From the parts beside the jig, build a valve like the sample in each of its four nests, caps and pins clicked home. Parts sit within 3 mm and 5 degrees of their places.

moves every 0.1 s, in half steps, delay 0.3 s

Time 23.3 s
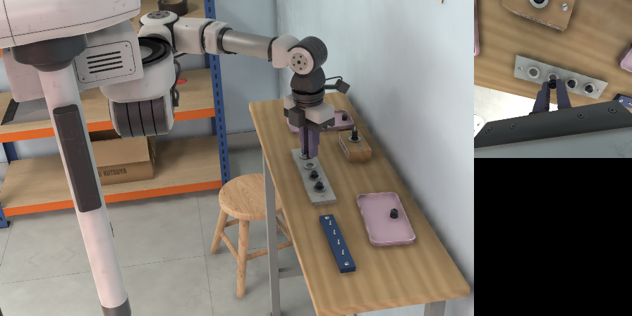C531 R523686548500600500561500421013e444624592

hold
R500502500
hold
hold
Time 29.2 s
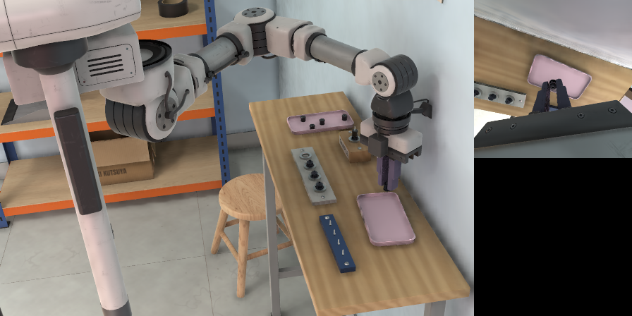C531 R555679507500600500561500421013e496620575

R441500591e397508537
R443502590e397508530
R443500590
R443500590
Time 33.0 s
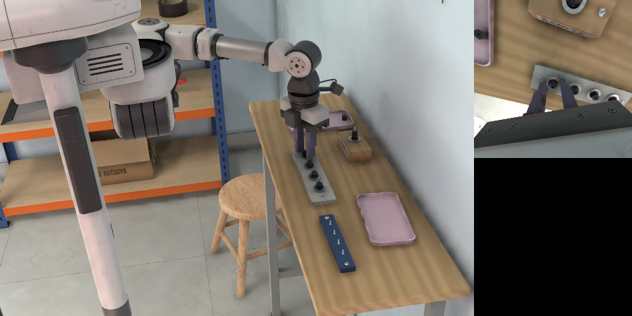C531 R521691559500600500561500421026e437627591

R525466569500492500500
R530488583499490502500
R534498591500488500500
R534500591500488500500
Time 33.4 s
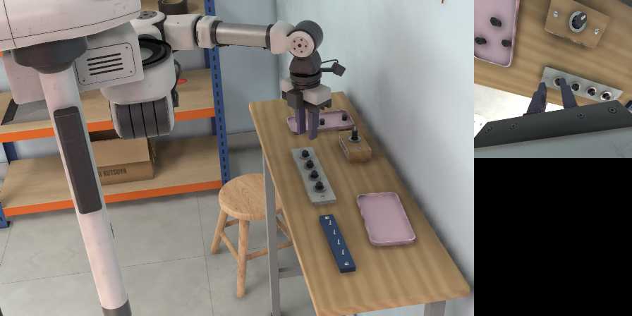C531 R524681565500600500563500422026e437623591

R533500592501488498500
R532502587503488500500
R527508573502490501500
R521516556500494500500
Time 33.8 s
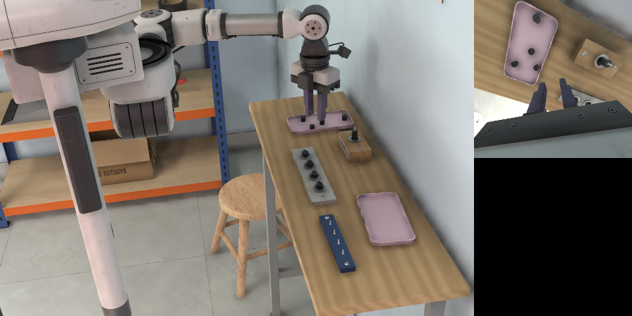C531 R532680587500600499570500429026e442623592

R510522533501496498500
R505520514
R502512501
hold
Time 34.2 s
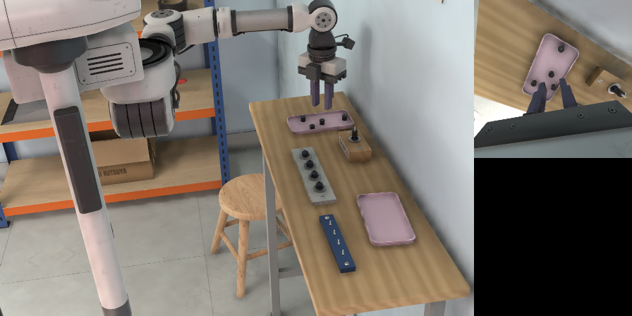C531 R536683599499600499574500432026e446623592

hold
hold
hold
hold
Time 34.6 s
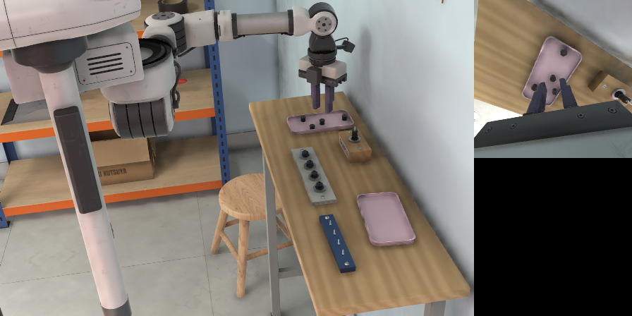C531 R536685600500600500574500433026e446625592

hold
R499518502
R497536500
R498540499
R498530499
R498516499
hold
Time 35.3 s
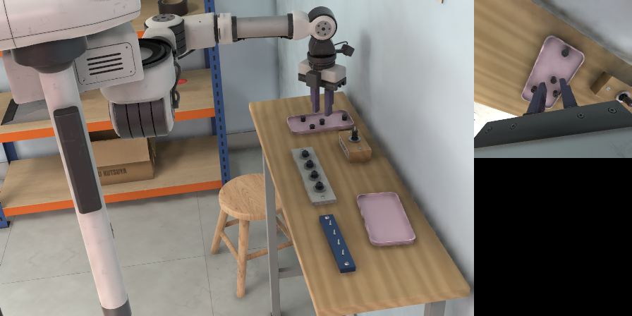C531 R536689600500600500574500433026e446626592

hold
R500500500500500500483
hold
hold
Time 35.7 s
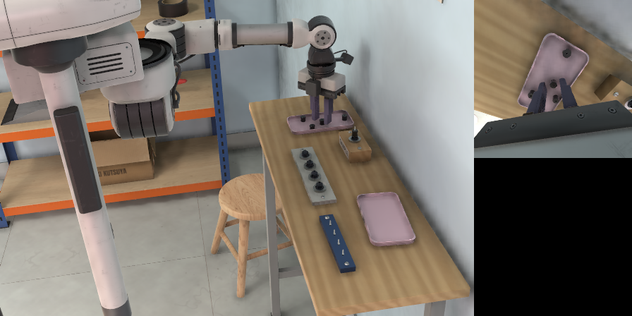C531 R536693600500600500574500433026e446628592

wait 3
R500500500500500500496
hold
hold
R500480500
R501458498
R498434493
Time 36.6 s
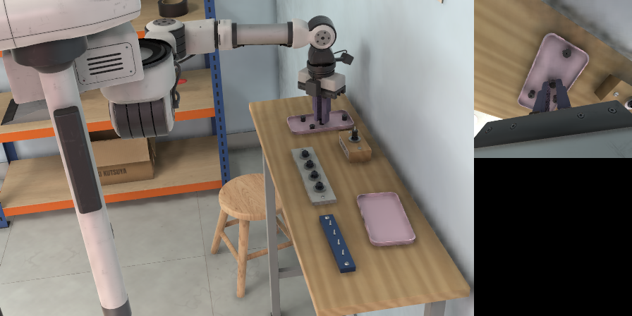C531 R536693600500600500574500433013e446628592

R492420481500502500500e493464500
R482438451500506500500e483478500
R472468421499510502500e476488499
R467490405499512502500
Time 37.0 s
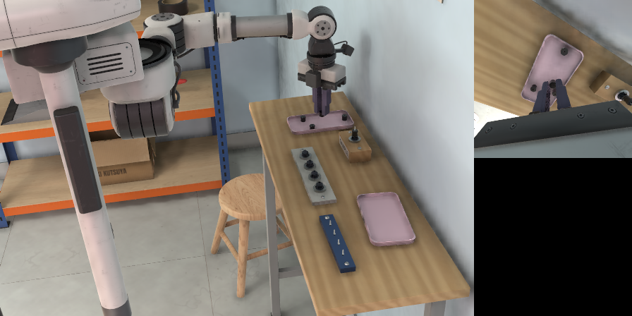C531 R536682599500600500574500433013e445622592

R463498400499514502500
R463500400500514500500
R466502402500512500500
R471508416497510500500
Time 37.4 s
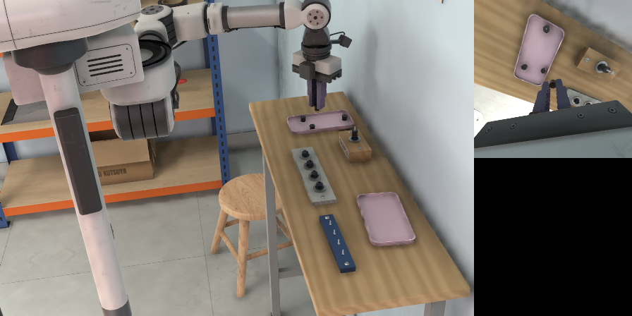C531 R531676584500600500570501428013e441620591

R478516433497510500500
R486522459
R493522482
R498516496
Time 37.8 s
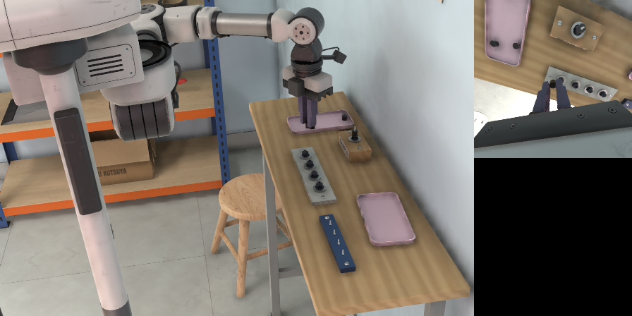C531 R523676564500600501563501422013e437620591

hold
hold
hold
hold
